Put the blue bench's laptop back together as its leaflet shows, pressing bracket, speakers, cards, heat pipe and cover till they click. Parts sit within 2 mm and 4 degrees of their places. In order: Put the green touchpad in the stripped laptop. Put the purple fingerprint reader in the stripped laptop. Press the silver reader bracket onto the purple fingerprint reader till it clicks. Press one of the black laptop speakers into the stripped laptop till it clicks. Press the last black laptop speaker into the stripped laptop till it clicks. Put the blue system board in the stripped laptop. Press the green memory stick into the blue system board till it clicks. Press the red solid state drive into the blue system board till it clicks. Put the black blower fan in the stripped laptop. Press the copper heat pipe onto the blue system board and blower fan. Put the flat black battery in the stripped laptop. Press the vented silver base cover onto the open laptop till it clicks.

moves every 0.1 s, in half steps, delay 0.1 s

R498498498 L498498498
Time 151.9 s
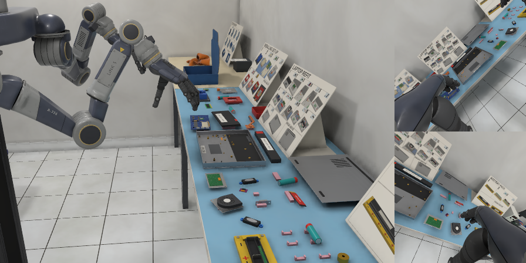C521 R485589530500600500599500489096t515488623i521606624m504606625r487607622l472604602e422603517 L435584625500600500401500510096t515512623i521394624m504394625r487393622l472396602e375593661

B503499502
B512495507
B524490513
B535486519
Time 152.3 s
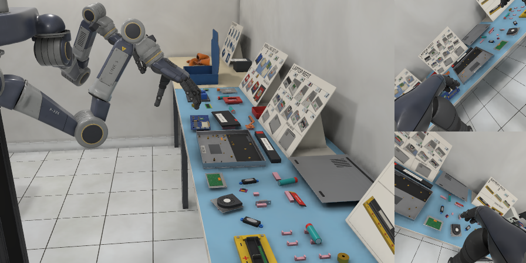C521 R489588531500600499600500492096t515488623i521606624m504606625r487607622l472604602e428603516 L437584625500600499400500508096t515512623i521394624m504394625r487393622l472396602e378593659

B543483524
B549480528
B553479530
B553479530
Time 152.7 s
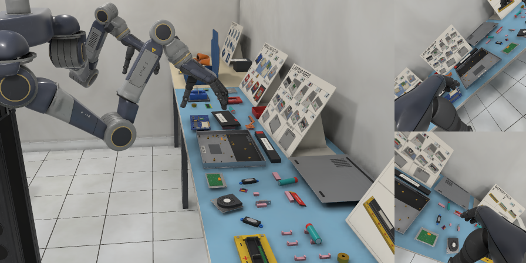C521 R509589531500600500600500499096t515488623i521606624m504606625r487607622l472604602e444603513 L450584621500600500400500501096t515512623i521394624m504394625r487393622l472396602e385593653

B550481528
B544483525
B537485521
B527489516
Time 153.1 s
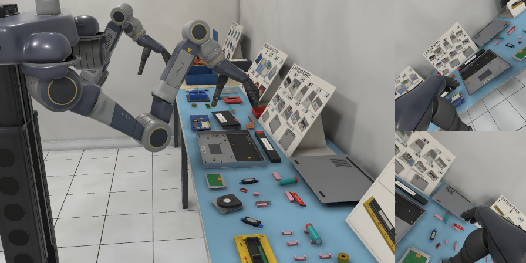C521 R532589535499600499600501508096t515488623i521606624m504606625r487607622l472604602e472603511 L465584619500600500400500492096t515512623i521394624m504394625r487393622l472396602e399593643

B515494509
hold
hold
hold
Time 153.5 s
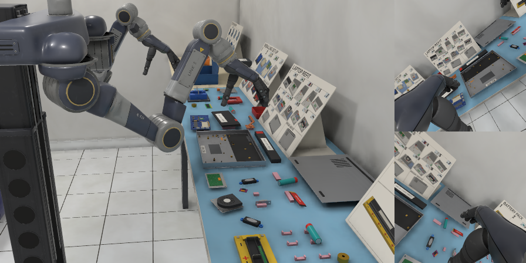C521 R535588536500600499600500509096t515488623i521606624m504606625r487607622l472604602e476603511 L467584619500600500400500490096t515512623i521394624m504394625r487393622l472396602e401593642

hold
hold
hold
hold
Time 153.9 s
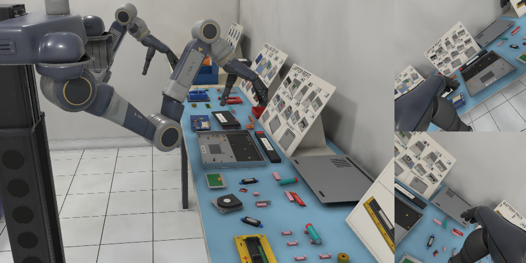C521 R535589536499600499600501509096t515488623i521606624m504606625r487607622l472604602e476603510 L467584618500600500400500490096t515512623i521394624m504394625r487393622l472396602e401593642

L494498498
hold
hold
R500502498 L500502498
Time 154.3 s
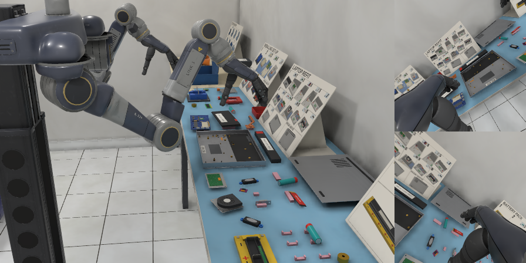C521 R535589536500600499600500509096t515488623i521606624m504606625r487607622l472604602e476603510 L467584618500600500400500490096t515512623i521394624m504394625r487393622l472396602e401593642

R500514496e500514500 L500514498e502514500
R498530496e500530500 L498528496e502530502
R498538498e500540500 L498538496e500538502
R498536498e502538502 L498536498e502538502
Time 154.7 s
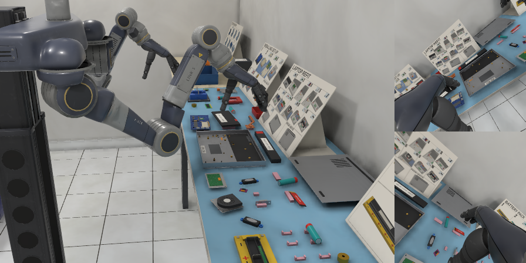C521 R535595536500600499600500509096t515488623i521606624m504606625r487607622l472604602e475609510 L467590618500600500400500490096t515512623i521394624m504394625r487393622l472396602e401599642

R498526498e502528502 L498526498e502530502
R498510498 L498510498
hold
hold
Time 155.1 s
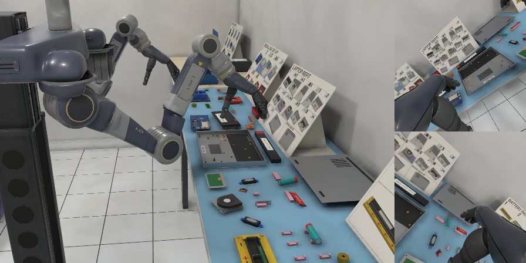C521 R535598536500600499600500509096t515488623i521606624m504606625r487607622l472604602e476612511 L467594619500600500400500490096t515512623i521394624m504394625r487393622l472396602e401603642

hold
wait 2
Lr500502500
Li501500500m501500500r500520501l501508504
Li502500500r501551487l503537506
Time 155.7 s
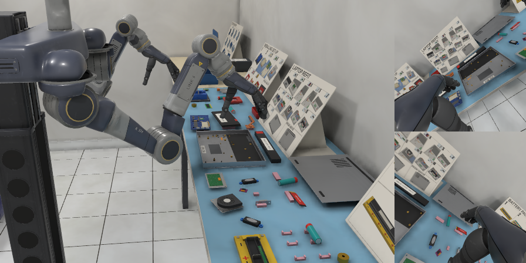C521 R535598536500600499600500509096t515488623i521606624m504606625r487607622l472604602e476612510 L467594618500600500400500490096t515512623i521394624m504394625r487395622l472396602e401603642

Li502500500m502500500r502562457l507561486
Lr502541448l506553460
Lr502514463l504526456
Lr501501487l500503474
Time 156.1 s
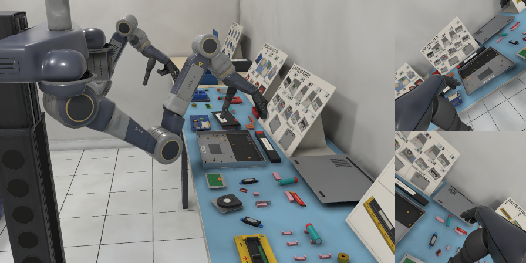C521 R535598536500600499600500509096t515488623i521606624m504606625r487607622l472604602e476612510 L467594618500600500400500490096t515512623i523394624m506394625r490460572l479462571e401603642

Ll500500492
R498500496 Lr500500496l501500495
R497504484
R495508470500498500500 Lr500500498l500500498
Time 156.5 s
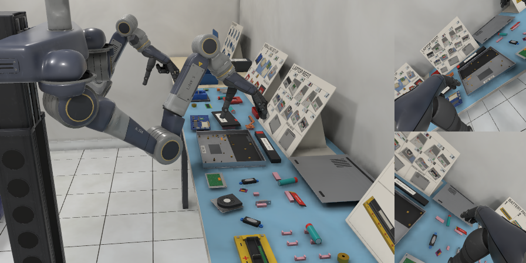C521 R535599535500600499600500510096t515488623i521606624m504606625r487607622l472604602e476612510 L467594619500600500400500490096t515512623i523394624m506394625r490460568l479462561e401603642

R493516448 Lr500500499l500499499
R490524426500496500500
R490528412500494500500
R489530404500494500500
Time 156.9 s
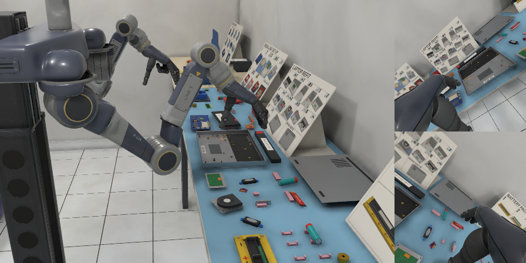C521 R533604520500600499599500513096t515488623i521606624m504606625r487607622l472604602e474620502 L467594618500600500400500490096t515512623i523394624m506394625r490460566l479461560e401603642

R489532400500496500500
R489532400500494500500
R489532402500494500500
R487532403500496500500
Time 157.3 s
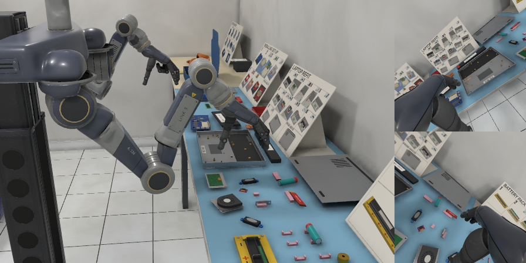C521 R531611498500600500599500517096t515488623i521606624m504606625r487607622l472604602e471627492 L467594618500600500400500490096t515512623i523394624m506394625r490460566l479461559e401603642

R487532401500496500500
R489532400500494500500
R489534402500494500500
R489534400500494500500
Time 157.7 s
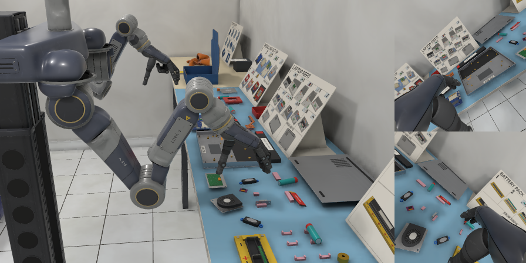C521 R529618479500600500598500521096t515488623i521606624m504606625r487607622l472604602e468631484 L467594618500600500400500490096t515512623i523394624m506394625r490460566l479461559e401603642

R489532400500494500500
R489532402500496500500
R490530412500496500500
R490526422500496500500
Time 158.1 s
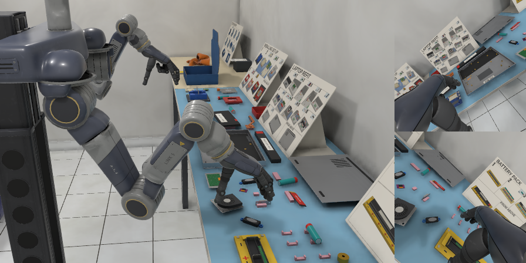C521 R527625458500600500597500525096t515488623i521606624m504606625r487607622l472604602e466634476 L467594618500600500400500490096t515512623i523394624m506394625r490460566l479461559e401603642

R493518442
R494512464498498500500
R497504484
R498500494500500500500
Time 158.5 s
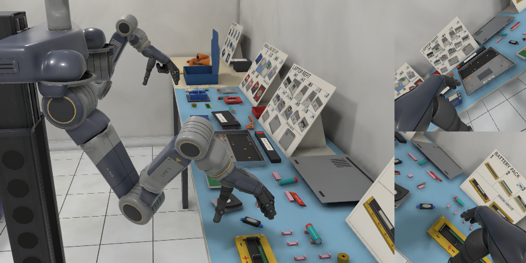C521 R526629447500600500596500527096t515488623i521606624m504606625r487607622l472604602e465634471 L467594618500600500400500490096t515512623i523394624m506394625r490460566l479461559e401603642

hold
R498500500
hold
L498502498
L498512500498498502500
L498524500494498506500
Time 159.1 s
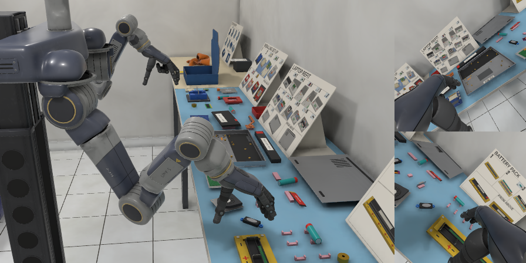C521 R526629447500600500596500527096t515488623i521606624m504606625r487607622l472604602e465634471 L467594618500600500400500490096t515512623i523394624m506394625r490460566l479461559e401603642

L498536500490498508500
L498546498489496511500
L498558494487496515500
L495570488485496517500
